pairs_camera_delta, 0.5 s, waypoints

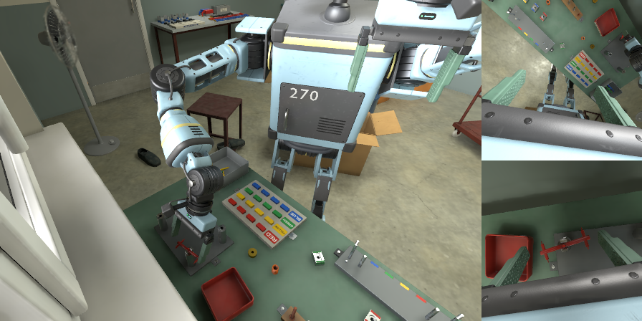R -147 235 712, -28 89 36, -73 -44 52, 110. L 245 -117 412, -1 77 64, -96 -19 22, 110. Base. Camera 1509, 1 -77 -64

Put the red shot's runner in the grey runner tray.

R: position x=+0 y=+19 z=+22 rotation rx=-0.1 ry=-6.1 rz=-4.7 | L: position x=+0 y=+0 z=+0 | base forward=+0 left=+0 turn_left=+0.0
